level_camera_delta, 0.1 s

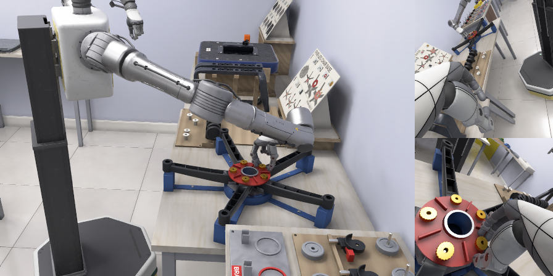R 226 749 1254, 0 100 0, -74 0 67, 33, tips 14 24 134, 25 73 135, 7 72 135, -11 44 71. L -360 528 2119, 0 100 0, -54 0 84, 4, tips 17 -36 122, 19 -66 124, 7 -47 80, -11 -43 71. Base. Camera 1620, 2 46 89, 100 -4 0

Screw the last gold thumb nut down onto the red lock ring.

R498501500499501500483t502521495i499493498m500492497r500500497 L500500500500500500499t500500500i500500500m500500500r500500500 B500500500
